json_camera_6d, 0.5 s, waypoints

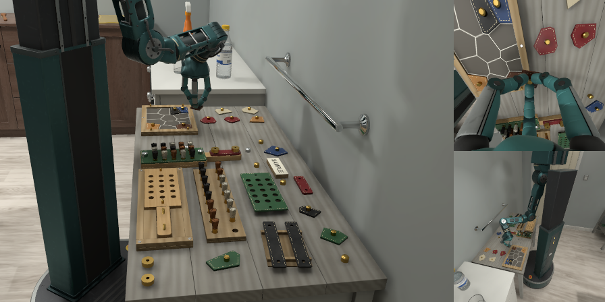R -104 -163 1463, -2 89 46, 87 24 -44, 8, tips 0 -11 152, 11 6 152, -11 7 152. Base. Camera 576, 5 -90 -43
{"arm": {"position": [-0.104, -0.163, 1.463], "rotation": [0.501, -0.388, 0.773, 0.865, 0.245, -0.438], "gripper": 0.008, "thumb": [0.000, -0.011, 0.152], "index": [0.011, 0.006, 0.152], "middle": [-0.011, 0.007, 0.152]}, "base": [0.000, 0.000, 0.000]}

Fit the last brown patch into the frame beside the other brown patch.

{"arm": {"position": [-0.142, -0.128, 1.482], "rotation": [0.077, -0.428, 0.900, 0.996, 0.072, -0.051], "gripper": 0.000, "thumb": [0.000, -0.006, 0.150], "index": [0.004, 0.002, 0.148], "middle": [-0.003, 0.003, 0.148]}, "base": [0.000, 0.000, -0.001]}
